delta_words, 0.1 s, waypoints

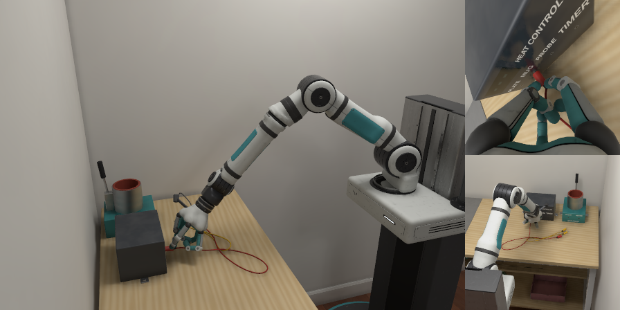R -193 725 1055, -61 75 -27, 78 63 -1, 39, tips 0 28 100, 11 4 146, 16 22 108, -16 21 108, -9 -5 146. Base. Camera 773, 0 37 93, 100 1 0

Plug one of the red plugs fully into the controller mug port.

R right 1 down 1 near 1 tipaway 0 close 1t500500500i491496496m500500500r500500500l506506496 B500500500
